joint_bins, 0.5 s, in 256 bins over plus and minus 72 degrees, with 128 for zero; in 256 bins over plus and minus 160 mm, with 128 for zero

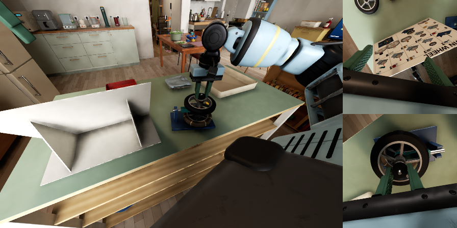R joints -31 109 76 109 103 -99 67, 457 -393 159, 0 1 -100, 49 87 0, 30. L joints 156 -1 -100 26 -59 101 -19, 638 63 390, 18 -22 -96, -77 -64 0, 110. Torso joints 345. Base. Camera 202 -49 430, 59 -43 -68, -59 -81 0

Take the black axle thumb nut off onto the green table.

125 128 133 128 127 126 29 3 128 127 128 126 128 129 127 255 127 128 128 128
